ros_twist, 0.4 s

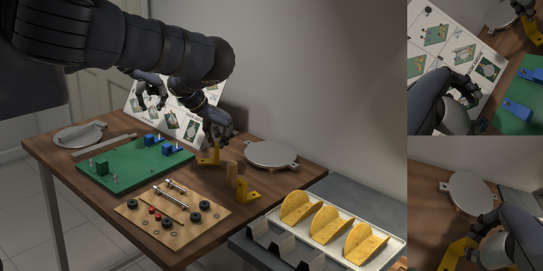R 578 3 83, 0 0 -100, 86 -51 0, 9, tips 15 33 124, 24 58 126, 7 57 126, -9 40 62, -21 40 56. L 511 250 131, 0 0 -100, -91 42 0, 29, tips 15 -25 124, 24 -69 126, 6 -69 126, -10 -40 66, -21 -39 59. Base. Camera -164 -884 699, 55 70 -46, 79 -61 0

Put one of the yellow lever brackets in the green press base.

right_twist: {linear: {x: -0.142, y: 0.057, z: 0.081}, angular: {x: 0.00, y: -0.01, z: 1.07}}
right_gripper: {position: 0.000}
right_thumb: {thumb_x: 0.000, thumb_y: 0.000, thumb_z: 0.000}
right_index: {index_x: 0.000, index_y: 0.000, index_z: 0.000}
right_middle: {middle_x: 0.000, middle_y: 0.000, middle_z: 0.000}
right_ring: {ring_x: 0.000, ring_y: 0.000, ring_z: -0.006}
right_little: {little_x: -0.001, little_y: -0.001, little_z: -0.005}
left_twist: {linear: {x: 0.000, y: 0.000, z: 0.000}, angular: {x: 0.00, y: 0.00, z: 0.00}}
left_gripper: {position: 0.030}
left_thumb: {thumb_x: 0.000, thumb_y: 0.000, thumb_z: 0.000}
left_index: {index_x: 0.000, index_y: 0.000, index_z: 0.000}
left_middle: {middle_x: 0.000, middle_y: 0.000, middle_z: 0.000}
left_ring: {ring_x: 0.000, ring_y: 0.000, ring_z: 0.000}
left_little: {little_x: 0.000, little_y: 0.000, little_z: 0.000}
cmd_vel: {linear: {x: 0.000, y: 0.000}, angular: {z: 0.000}}
